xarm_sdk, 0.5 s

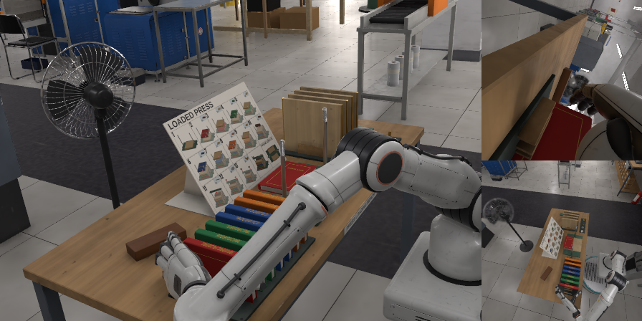R 481 383 69, 3 -95 -30, 100 4 0, 136, tips 21 -43 157, 30 176 157, 6 176 158, -18 176 153, -42 172 125. Base. Camera -136 1120 762, 53 -74 -41, -83 -56 -8
arm.set_servo_cartesian([481.1, 382.9, 69.4, -179.9, 72.6, 92.2])
arm.set_gripper_position(850)
arm.move_thumb(21.4, -43.0, 156.8)
arm.move_index(30.3, 175.6, 157.5)
arm.move_middle(5.6, 175.8, 158.3)
arm.move_ring(-17.7, 175.9, 152.9)
arm.move_little(-41.8, 171.9, 125.3)
base.move(0.0, 0.0, 0.0)

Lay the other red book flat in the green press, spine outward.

arm.set_servo_cartesian([480.9, 375.1, 66.0, -180.9, 72.8, 90.7])
arm.move_thumb(21.4, -42.0, 158.8)
arm.move_index(30.3, 171.6, 160.4)
arm.move_middle(5.6, 172.8, 160.3)
arm.move_ring(-17.7, 174.0, 154.9)
arm.move_little(-40.8, 167.9, 129.3)
base.move(0.2, 0.0, 0.0)
